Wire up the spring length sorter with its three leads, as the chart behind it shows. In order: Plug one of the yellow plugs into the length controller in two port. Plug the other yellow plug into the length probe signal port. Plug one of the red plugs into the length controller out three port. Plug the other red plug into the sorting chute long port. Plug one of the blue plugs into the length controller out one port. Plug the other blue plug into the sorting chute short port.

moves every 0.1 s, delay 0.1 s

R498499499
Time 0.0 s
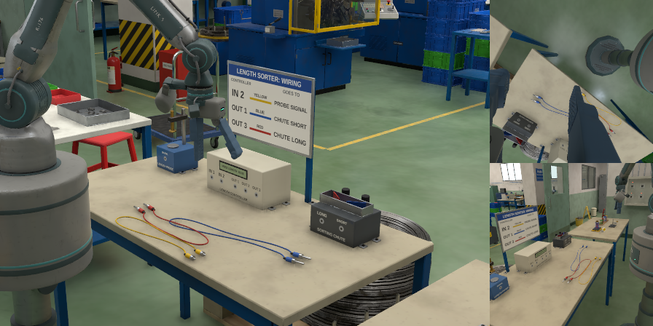C519 R476638656499600500409499542090e406511665

B504501500
B515503500
B530506500
B544509500
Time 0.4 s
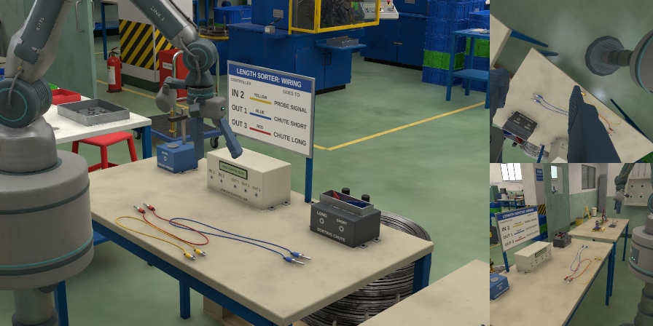C519 R477638660499600500409499542090e407511671

B554511500
R500499503 B559511500
B559511500
B555511500
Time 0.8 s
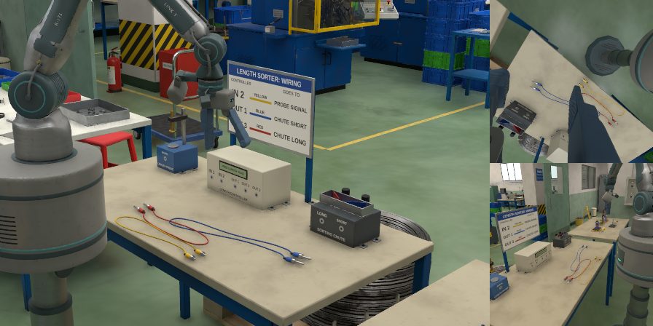C519 R484638685499600500409499542090e413511693

B547509500
B535507500
B520504500
hold
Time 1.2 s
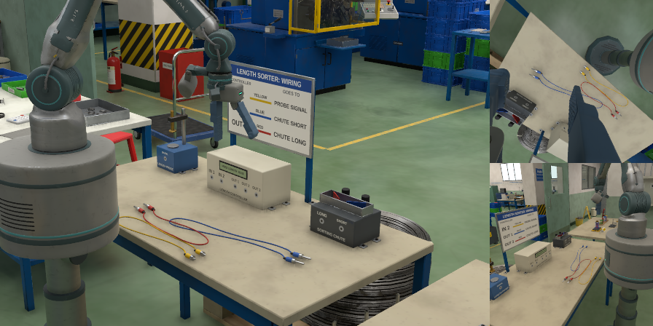C519 R487638700499600499409499542090e417511708

hold
hold
hold
hold
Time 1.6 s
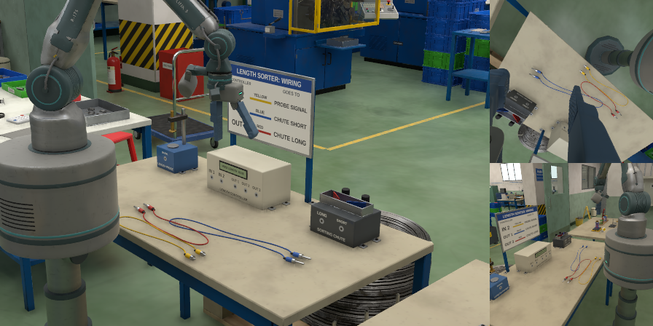C519 R487638699499600500409499542090e417511708

hold
hold
hold
R497499500500503500460
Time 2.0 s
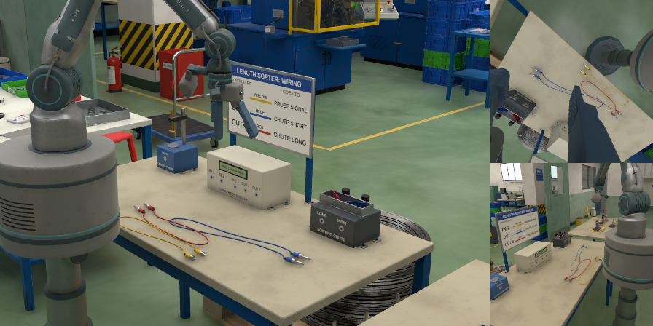C519 R487638700499600500409499542090e417511708

R495499500501507501460
R491498500502514502460
R488498499502521503460
R484498499503530504464
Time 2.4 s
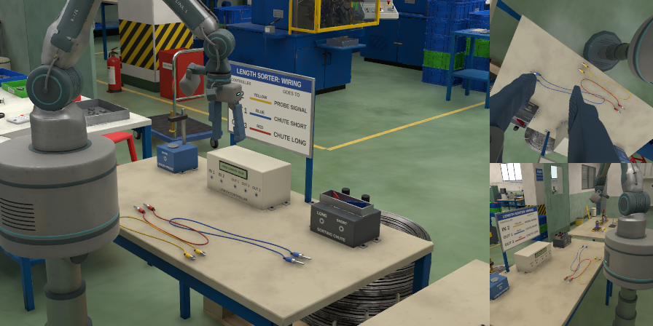C519 R485638700496600502419496559050e416511708

R482498499505536504500
R481497499507539504500
R480497499507539503500
R481497499507539502500
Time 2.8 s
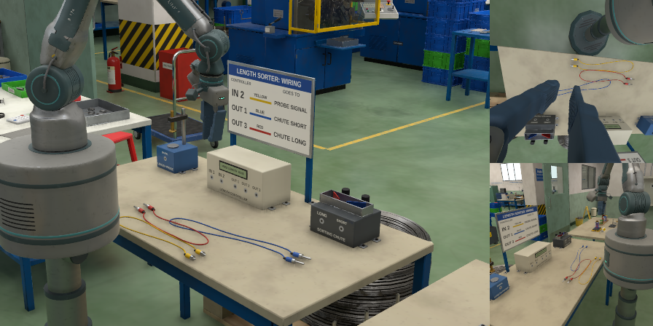C519 R478637700495599513461486591022e413509706

R481498500507539502500
R482497499507539501500
R482497499507539499500
R483497498507539498500
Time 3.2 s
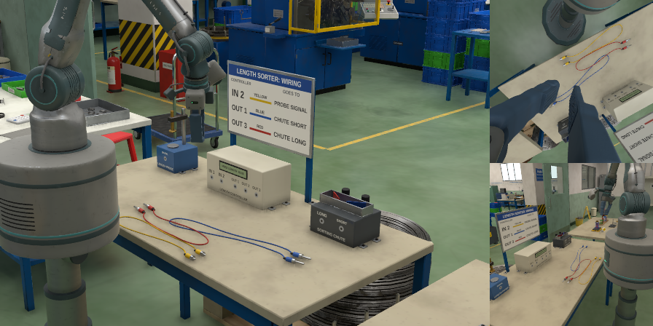C519 R471637700504597523517477596022e405507704

R483497498507538497500
R486498498505533497500
R488498499504526497500
R492498499502518498500
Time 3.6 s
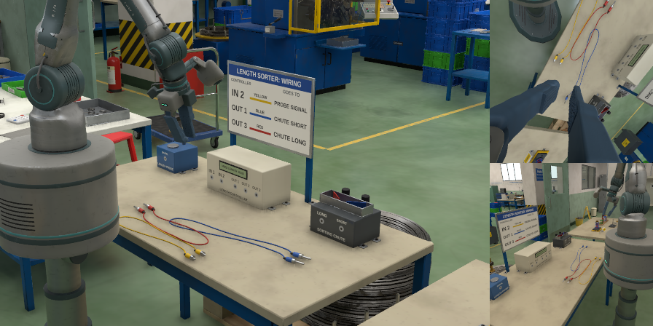C519 R465636699520595526558468575022e395504706

R495498499501511499500
R497499500
hold
hold
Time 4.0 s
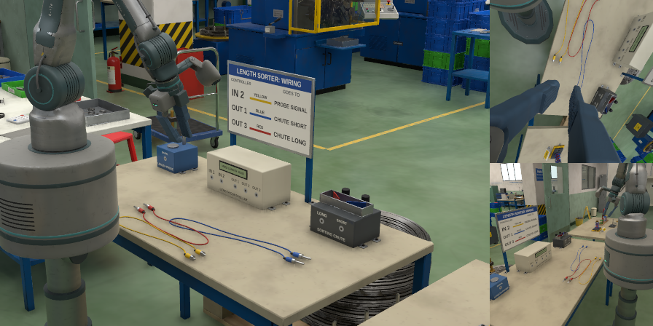C519 R464636699523594524565467569022e392503706

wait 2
R497498500
hold
R498498500
hold
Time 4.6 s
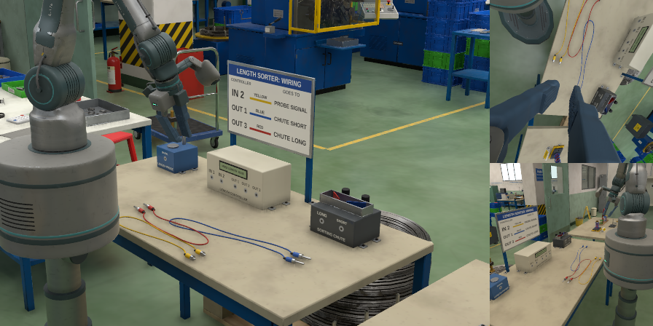C519 R463636699523594524564467569022e392503707

hold
hold
R499501500
R498504500e500505500
R498509500e499511500
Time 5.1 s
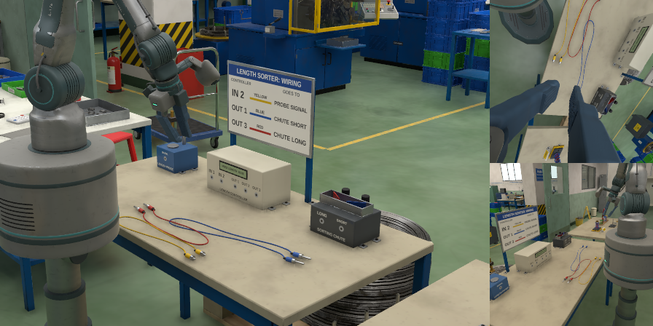C519 R464637699523594524564467569022e392504706

R498513500e499516500
R499516500e500519500
R499520500e501521500
R499525500e504523498
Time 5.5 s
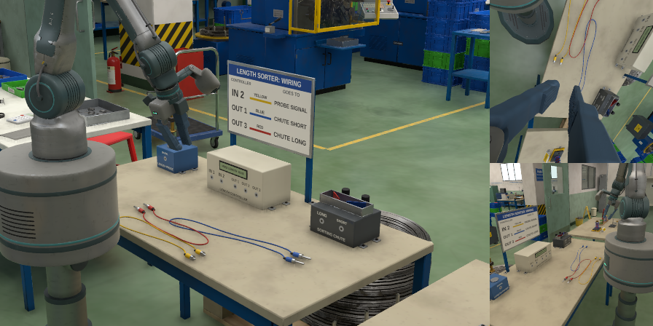C519 R464644699523594524564467569022e392511706

R499527500e505523498
R499525500e503523499
R498521500e500522500
R498520500e500521500
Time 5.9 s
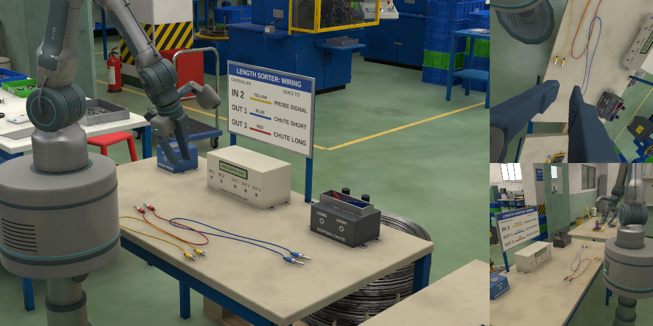C519 R464655699523594524564467569022e393521706

R498520500e501521500
R499520500e500521500
R499520500e500522500
R499520500e500522500
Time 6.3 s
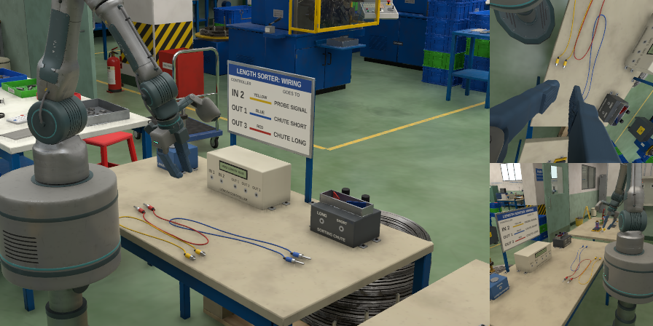C519 R464664699523594524564467569022e393530706

R499521500e501522499
R499520500e500522500
R499521500e501522500
R499521500e500522500
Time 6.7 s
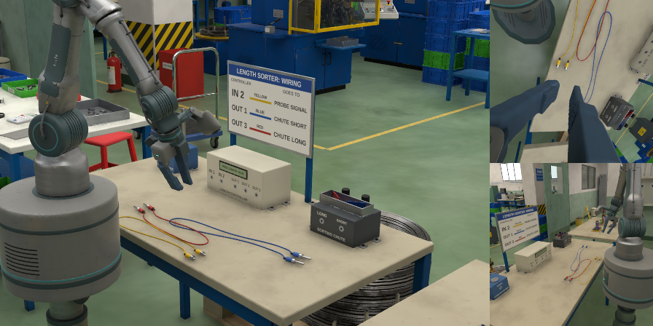C519 R464673699523594524564467569022e393539706

R498522500e501522499
R498521500e500522500
R499519500e499522500
R499520500e499522500
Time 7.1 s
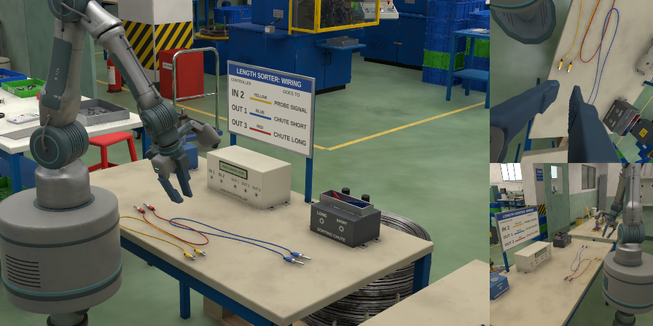C519 R463682699523594524564467569022e393548706

R499521500e500522500
R499522500e501522499
R499521500e501522500
R499520500e500522500
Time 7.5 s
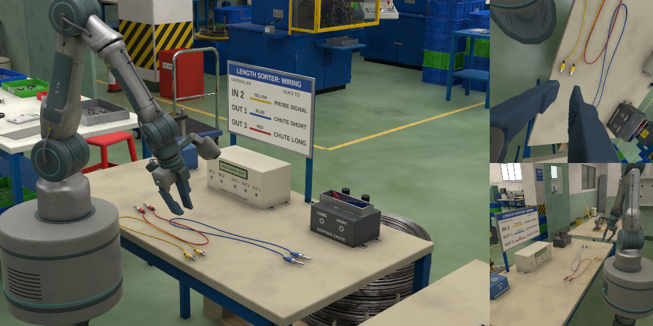C519 R464691699523594524564467569022e394557706

R499520500e500522500
R499521499e500522500
R499521500e500522500
R499521500e500522500
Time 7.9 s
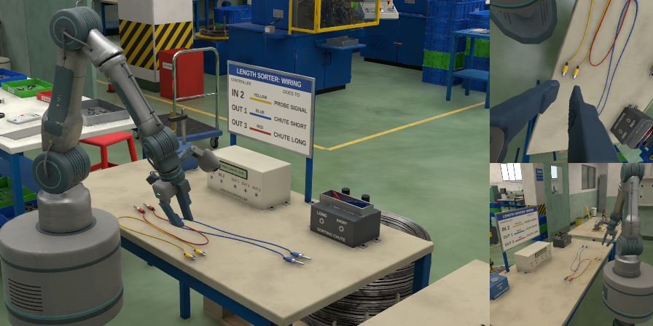C519 R464700699523594524564467569022e393566706

R499521500e500522500
R499520500e499522500
R499516500e496521501
R499512500e495518502
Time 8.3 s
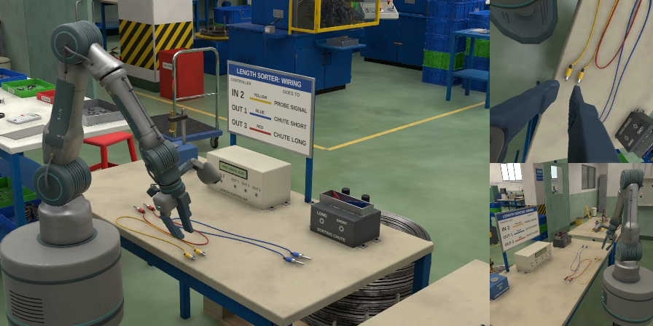C519 R464709699523594524564467569022e393575706

R499508500e497512501
hold
hold
hold
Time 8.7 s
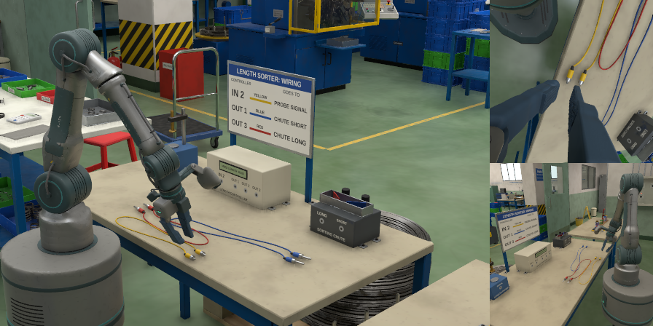C519 R464711699523594524564467569022e392578707

hold
hold
R499503503500501500500
R499508508
R500516517500502500500
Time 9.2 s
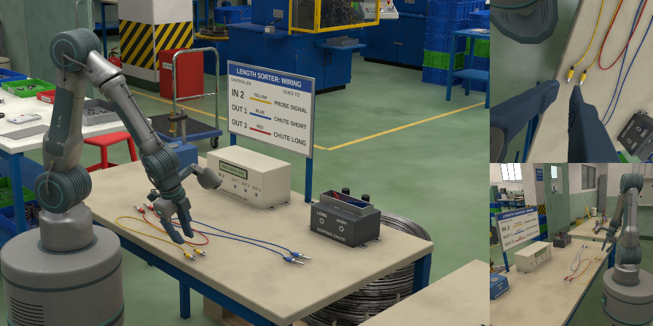C519 R464712700523594524565467568022e393578706

R501524522500503499500
R501531519501503499500
R501533512501502500500
R500526505500501500500
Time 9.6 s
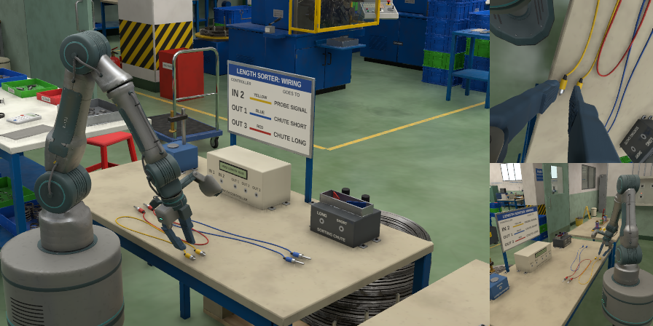C519 R464723708524594524567466566022e404581705

R498517502500501500495
R497509500
R498505499
R499503499
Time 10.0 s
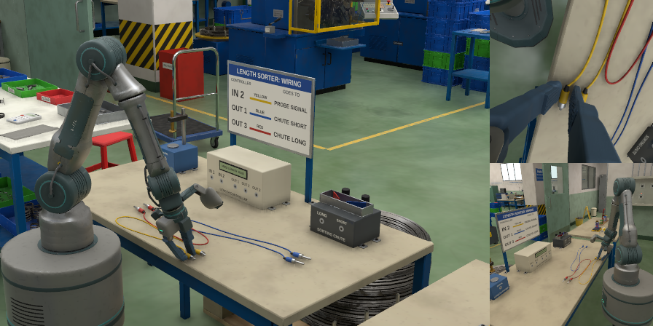C519 R464730709524594524568466565017e410583704

R499502499
R499503499
R499503499
R499503500500500500484
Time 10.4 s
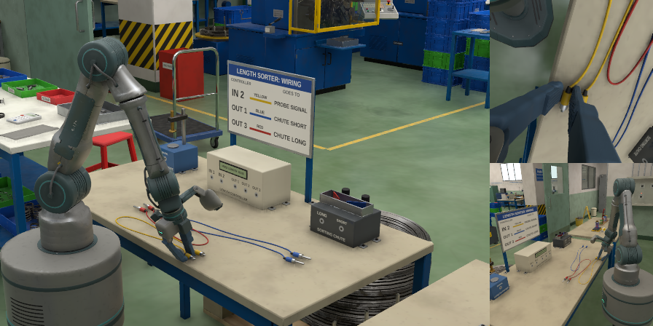C519 R464730708524594524568466565015e411584703

hold
R500502500500500499500
hold
hold
